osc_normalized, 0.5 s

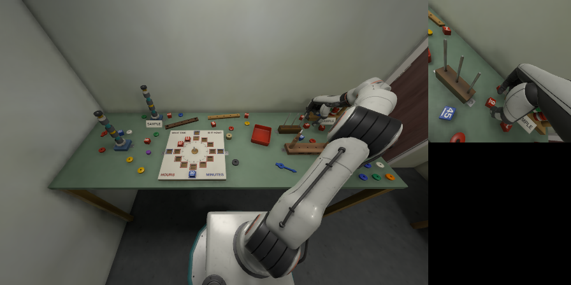R 668 -423 844, 0 0 -100, 97 22 0, 24, tips 21 34 177, 21 99 178, 9 61 105, -14 57 94, -30 56 85. Base. Head 0 50. Camera 19 154 1410, 64 0 -77, 0 -100 0

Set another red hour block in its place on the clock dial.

[-0.006, 0.015, -0.115, 0.001, 0.002, -0.014, 0.68, -0.001, 0.009, 0.000, 0.002, -0.015, 0.001, 0.000, 0.000, 0.000, 0.000, 0.000, 0.000, 0.000, 0.000, 0.000, 0.000, 0.000, 0.000, 0.000, 0.000]
